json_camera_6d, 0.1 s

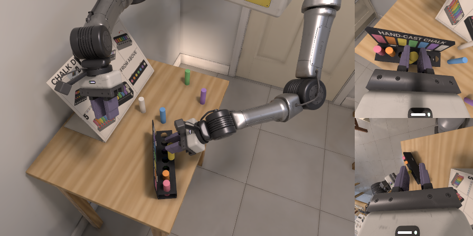R -179 -14 680, 10 92 37, -91 -7 40, 26. L -19 85 843, -83 37 42, -6 -80 60, 21. Base. Camera 867, 0 -60 -80
{"right": {"position": [-0.179, -0.014, 0.680], "rotation": [-0.393, 0.381, -0.837, -0.914, -0.065, 0.400], "gripper": 0.026}, "left": {"position": [-0.019, 0.085, 0.843], "rotation": [-0.556, -0.470, -0.685, -0.062, -0.799, 0.598], "gripper": 0.021}, "base": [0.000, 0.000, 0.000]}

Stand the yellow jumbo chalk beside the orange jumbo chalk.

{"right": {"position": [-0.179, -0.014, 0.680], "rotation": [-0.393, 0.381, -0.837, -0.914, -0.065, 0.400], "gripper": 0.026}, "left": {"position": [-0.036, 0.111, 0.828], "rotation": [-0.555, -0.463, -0.691, -0.079, -0.798, 0.597], "gripper": 0.013}, "base": [0.000, 0.000, 0.000]}
